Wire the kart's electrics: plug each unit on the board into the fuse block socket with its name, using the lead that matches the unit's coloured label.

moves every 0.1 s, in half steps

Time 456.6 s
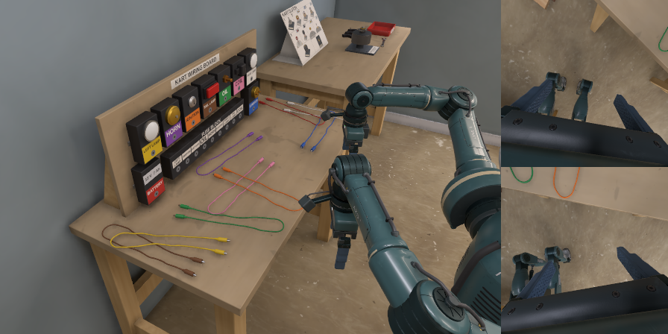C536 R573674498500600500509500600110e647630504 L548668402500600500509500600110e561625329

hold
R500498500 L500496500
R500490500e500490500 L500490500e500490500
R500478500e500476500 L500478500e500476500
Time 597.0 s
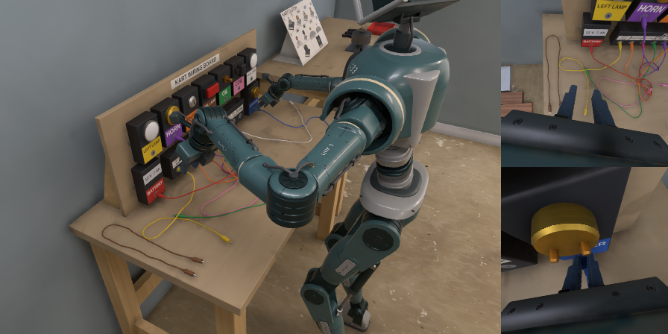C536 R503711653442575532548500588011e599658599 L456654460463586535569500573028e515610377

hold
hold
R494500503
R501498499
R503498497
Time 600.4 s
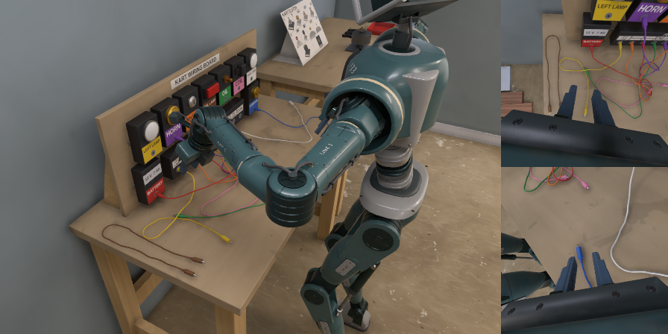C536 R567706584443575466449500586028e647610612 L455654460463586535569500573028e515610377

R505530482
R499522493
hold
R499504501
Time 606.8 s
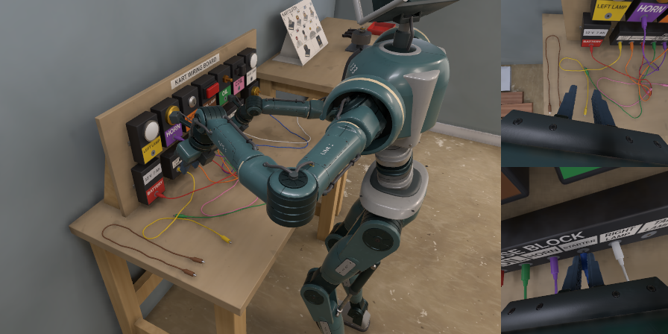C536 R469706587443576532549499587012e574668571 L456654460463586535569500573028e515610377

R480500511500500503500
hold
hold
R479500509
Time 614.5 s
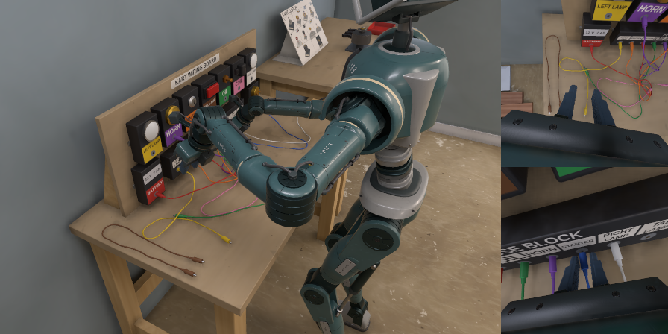C536 R469706588441574531546499589020e577668572 L455654460463586535569500573028e515610377

hold
R500502500500500500480
hold
R500500500
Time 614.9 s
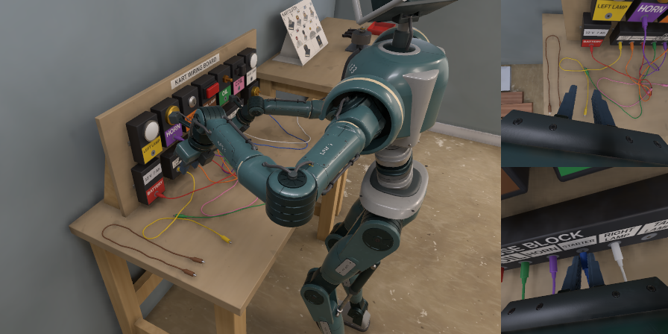C536 R469706588441574531546499589012e577668572 L455654460463586535569500573028e515610377

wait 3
R497500503500502500500
R494500503
R489500505500504500500
R483500508
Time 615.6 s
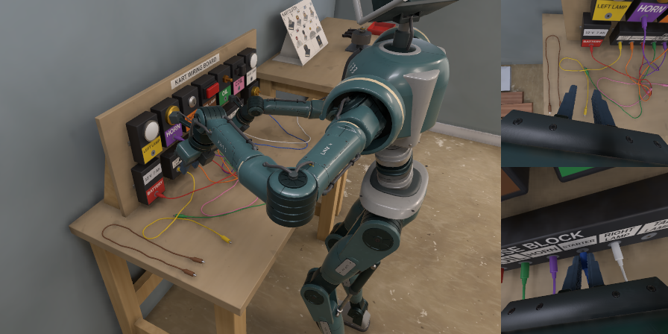C536 R469706588442575532547499588012e576668572 L455654460463586535569500573028e515610377

R480500511
R480502511500502503500
R480502511
hold
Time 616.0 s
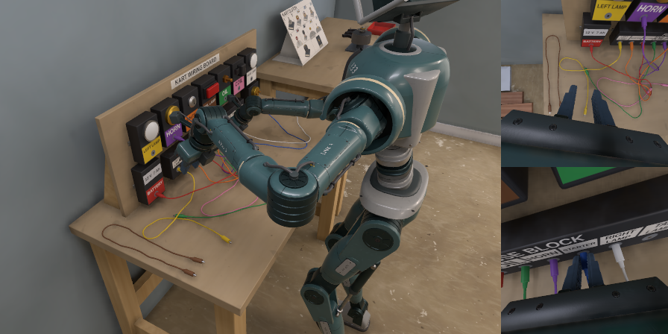C536 R468706588443575532549500587012e574667571 L456654460463586535569500573028e515610377

hold
R487500507
R494500503
R503500500
R504500499
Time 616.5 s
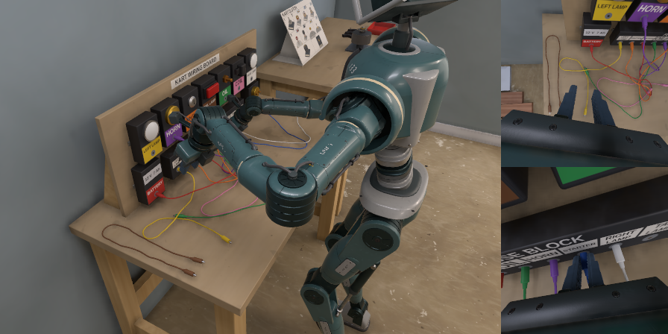C536 R468706588442575532549500587012e575668571 L455654460463586535569500573028e515610377

hold
hold
hold
R504500499500500500516
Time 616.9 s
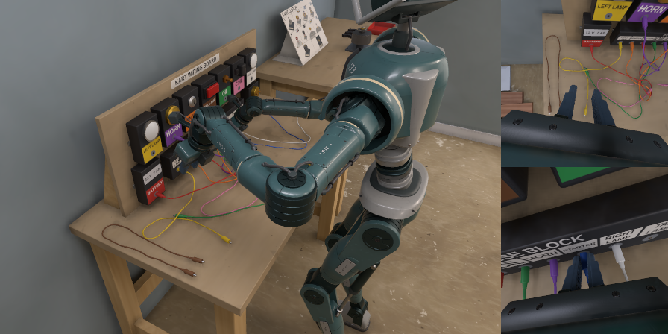C536 R468706588441574533548500587012e575668571 L455654460463586535569500573028e515610377

hold
hold
hold
R500500500
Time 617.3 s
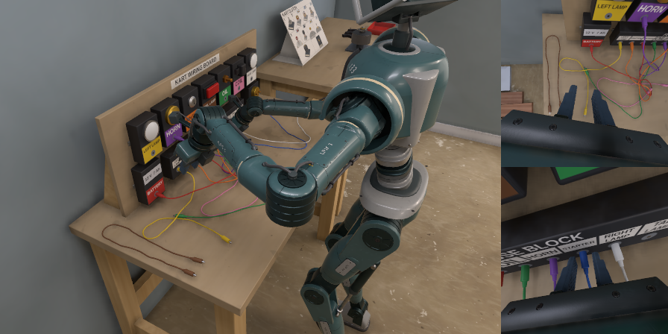C536 R469706588441574533548500587028e576668571 L455654460463586535569500573028e515610377

R504494499
R510486496500502500500
R524476499500504500500
R535468508500508500500
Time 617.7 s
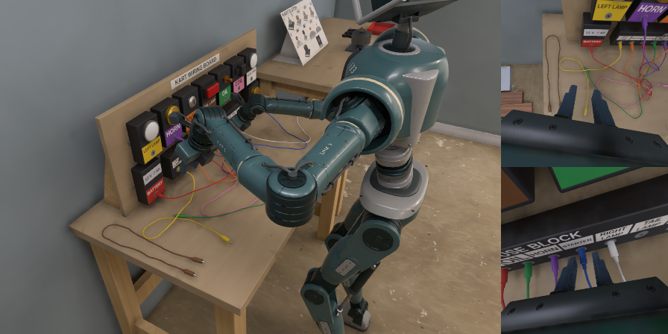C536 R472703588442574534550500587028e577669572 L455654460463586535569500573028e515610377

R550466530500516500500
R562472554500522500500e540508528
R573482577500526500500e550506535
R578492594500526500500
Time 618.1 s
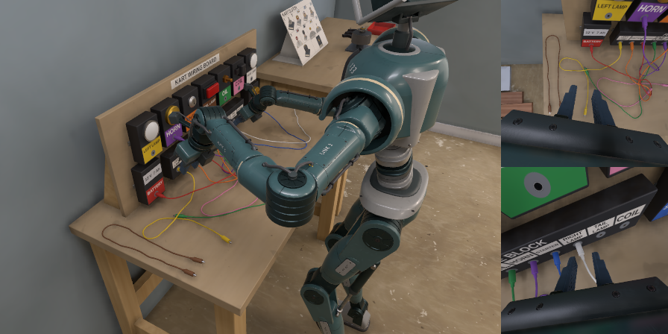C536 R485697599448574542563500578028e586671577 L455654460463586535569500573028e515610377

R580498603500526500500
R580502603500526497500
R580502603500526497500
R580502600500526500500
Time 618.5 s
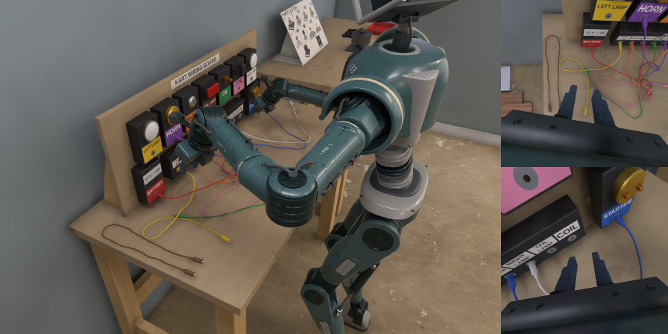C536 R503697620457574551576500565028e598671583 L455654460463586535569500573028e515610377

R582502601500526500500e554490531
R582502601500526500500e550486533
R579502601500526500500e546484528
R580502600500524500500
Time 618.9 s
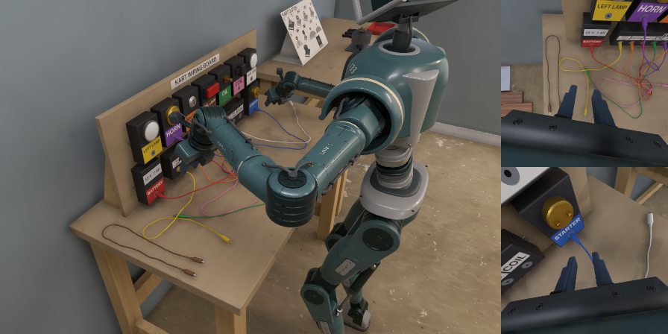C536 R520698641467574558587500550028e609669589 L455654460463586535569500573028e515610377

R580506600501524499500
R582512599501526499500
R579520596500526500500
R576524593500526500500
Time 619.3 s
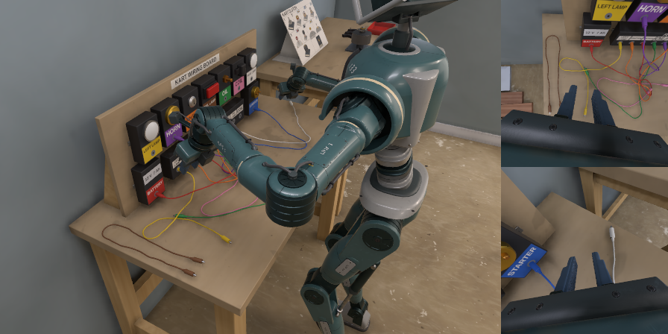C536 R537700661478574563594500533028e616666593 L455654460463586535569500573028e515610377

R568532587500524500500
R553538574500520500500
R535540552500512500500
R519538535501506499500
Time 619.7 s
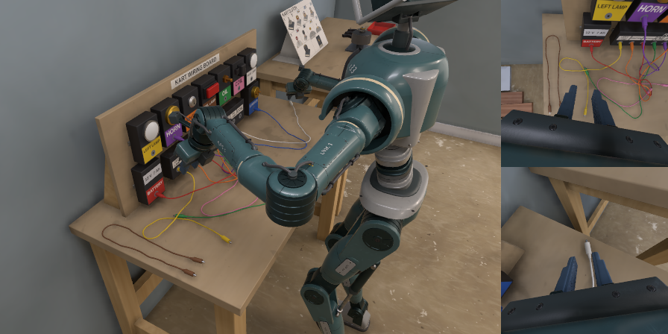C536 R548708675486574565598500521028e616664594 L455654460463586535569500573028e515610377

R507530519
R500522508
hold
hold
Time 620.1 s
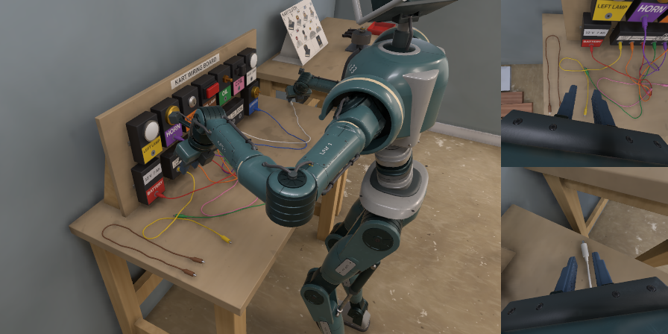C536 R548712677486574566598500521028e614665594 L455654460463586535569500573028e515610377

R500500500
hold
R499502501
R497508508
R497518517499500501500
R496526525
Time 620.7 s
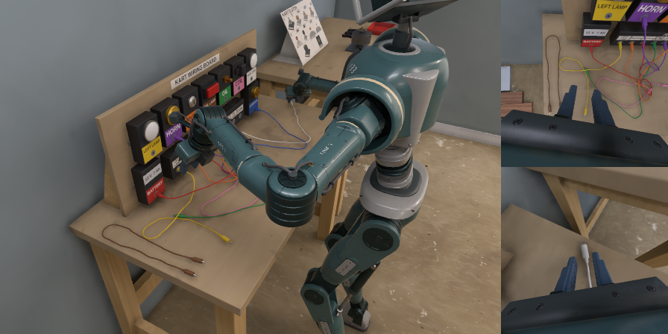C536 R548713679486574566598500521028e613664595 L455654460463586535569500573028e515610377

R495530527
R494526522
R494518514
R498508507
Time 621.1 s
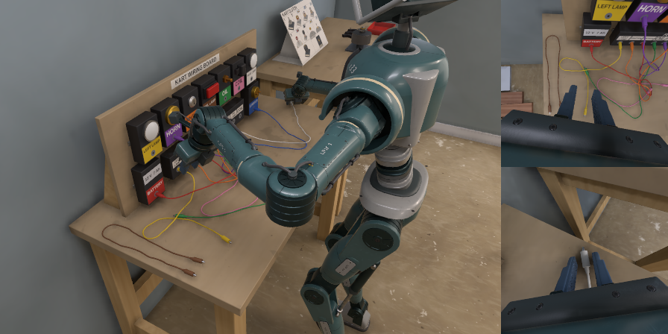C536 R547719684486574565598500520028e607663596 L455654460463586535569500573028e515610377

hold
R501502501499500499472
hold
hold
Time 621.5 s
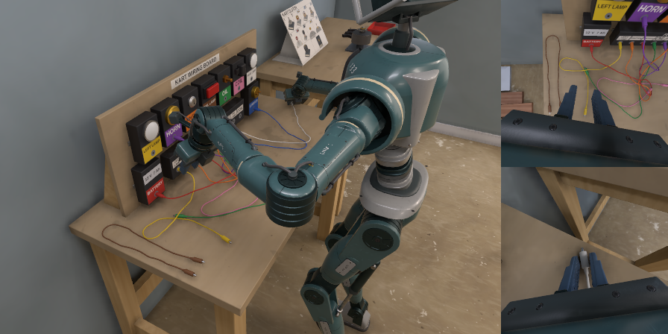C536 R547719684487575565598499520015e606663596 L455654460463586535569500573028e515610377

hold
hold
hold
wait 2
R499494501
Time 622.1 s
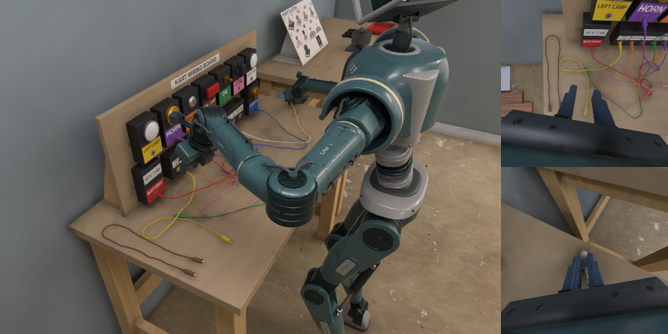C536 R547719684487575565598500520011e606663596 L455654460463586535569500573028e515610377

R499484501
R499466499501498501500
R495450491501494501500e529492511
R485436476500486500500
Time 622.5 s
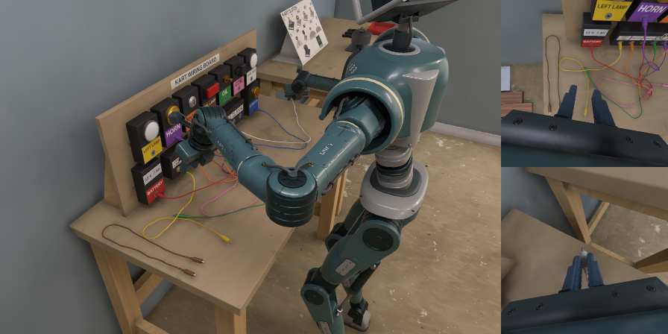C536 R546711683484574565597500523011e610662597 L455654460463586535569500573028e515610377

R474430461500478500500
R462428442500468500500
R453426429500460500500
R449428422500456500500
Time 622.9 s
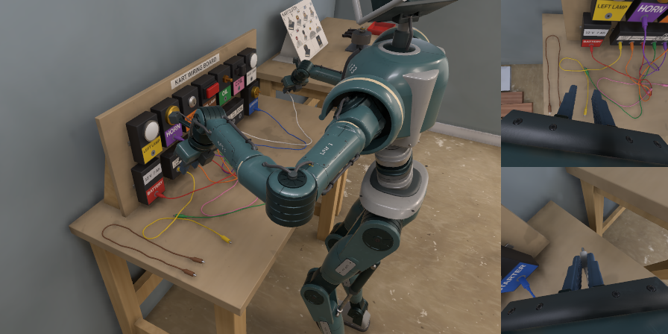C536 R537696670469574559589500546011e618660598 L455654460463586535569500573028e515610377

R446428416500452500500
R446432413500452500500
R443434413499452501500
R442438415499452501500
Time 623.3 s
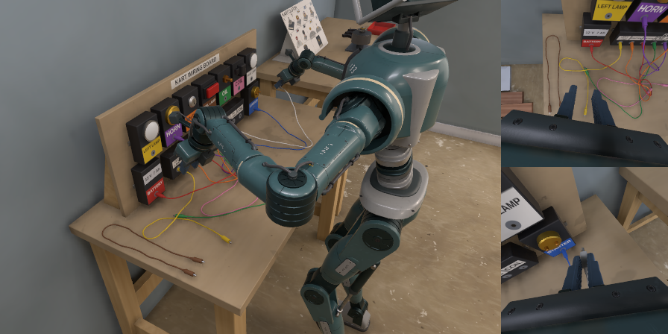C536 R526682652451575545568500573011e621657601 L455654460463586535569500573028e515610377

R441444423500454500500
R439456442500462500500
R440468466500474500500
R445482491499486501500
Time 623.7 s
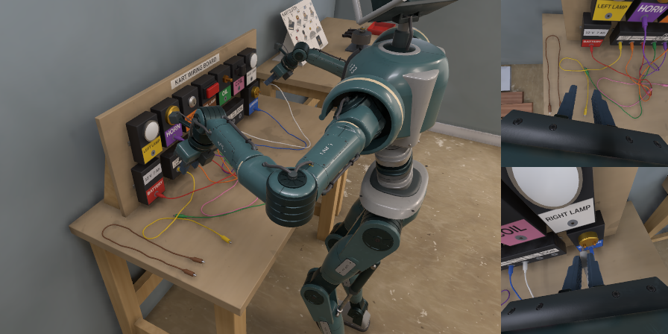C536 R513674642442575532549500587011e615655604 L455654460463586535569500573028e515610377

R455492507500492503500
R469498510
R481498509500500500500
R491498505
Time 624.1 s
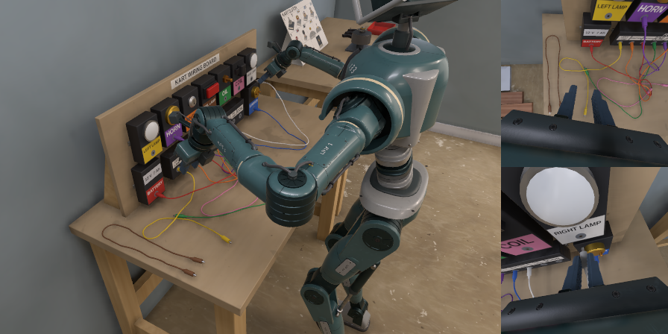C536 R507673644441574531547501588011e608654604 L455654460463586535569500573028e515610377

hold
hold
hold
R497498503
R491498505501500499500
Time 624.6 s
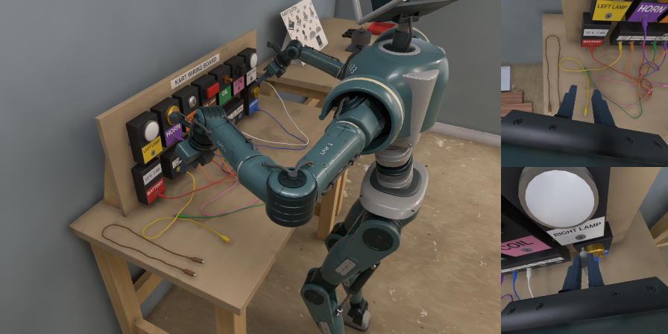C536 R507673645441574531547501588011e608654604 L455654460463586535569500573028e515610377

R484496507500500497500
R481496509500502497500
R480496511
R480500511
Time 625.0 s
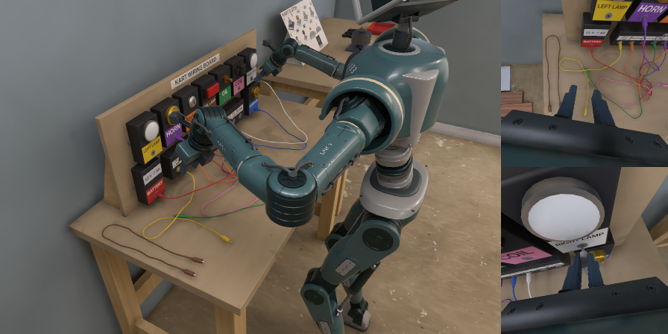C536 R503672647442575532548500588011e603653604 L455654460463586535569500573028e515610377

R480500511
R479500509
R479502509
R479502509
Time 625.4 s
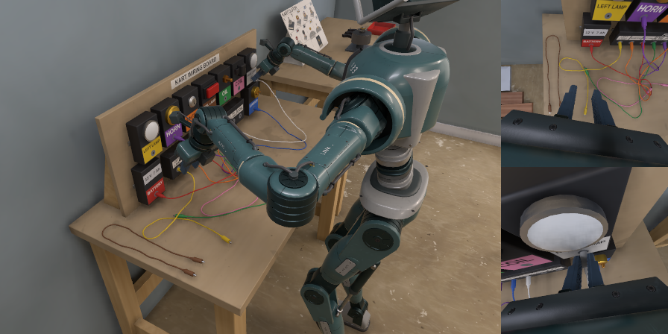C536 R501672648443576531548500588011e599652604 L456654460463586535569500573028e515610377

R484502507
hold
hold
R494500503
R503500497
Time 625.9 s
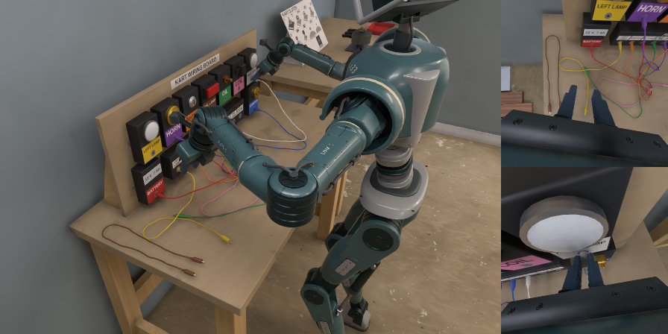C536 R501672648443576531548500588011e598652604 L455654460463586535569500573028e515610377

R504500496
hold
R502500496
hold
R502500496500498500517
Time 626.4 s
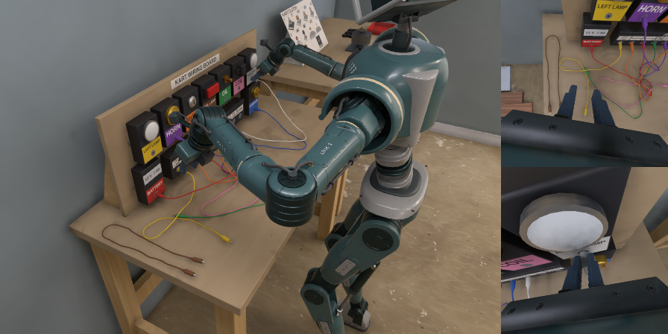C536 R501672648442575532548500588011e600652604 L455654460463586535569500573028e515610377

hold
hold
hold
L501502501500500500492
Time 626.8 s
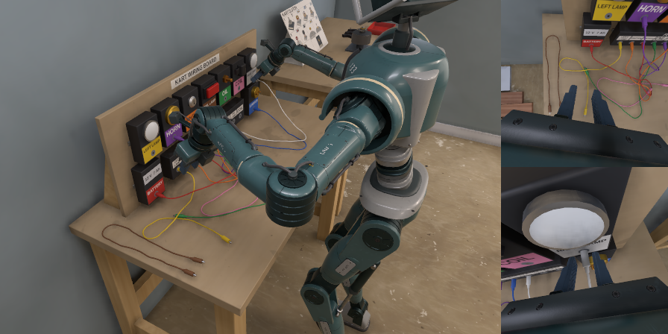C536 R501672647442575532547500588028e600652604 L455654460463586535569500573028e515610377

R506496497 L508508509500504500500
R511488495 L518516519499512499500
R523476489499500499500 L534532536497522497500
R536468483 L549546552496530496500
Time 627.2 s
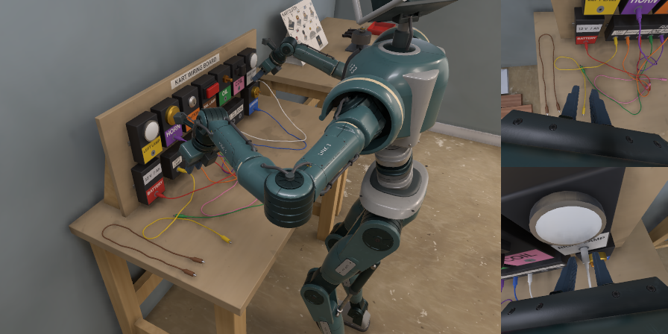C536 R504670646442575531547500588028e602652605 L459657464467587537574500567020e514611378

R553464472497496497500 L564558568493538496500
R569466460497492494500 L573566577493544496500
R582466453497490494500 L577572579493546496500
R591468445497488491500 L577572579493546496500
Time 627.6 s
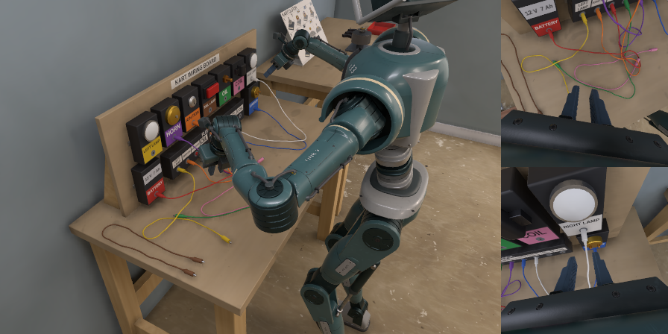C536 R517662638443577528544500590028e615650607 L474671479481590540591500542020e508622385

R594470442495486489500 L574572576492544497500
R594472439493482487500e583458512 L573576574493544498500
R584476443495480486500e573454511 L571578573493542498500
R571478450495480486500 L569578570493542498500
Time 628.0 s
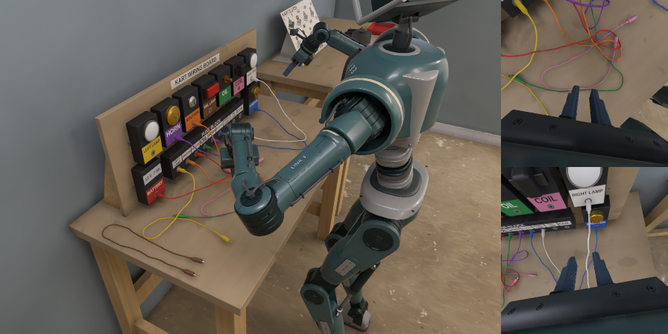C536 R535656626447583519533499594028e632642609 L489686494495592539599500512020e502637398

R551484460496484487500 L565578566493540498500e482556572
R533490474497488491500 L558576558494536500500
R516496488499494496500 L544564544496526501500
L530552529497518500500
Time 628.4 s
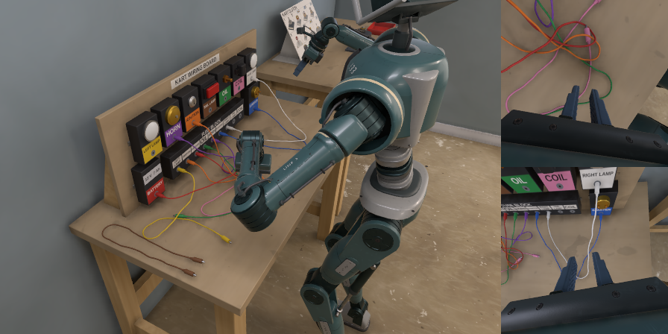C536 R543654619451586513524500597028e638638609 L502702506505594535599500486020e500648412

L517536515
L505522506500504500500
hold
L500502500
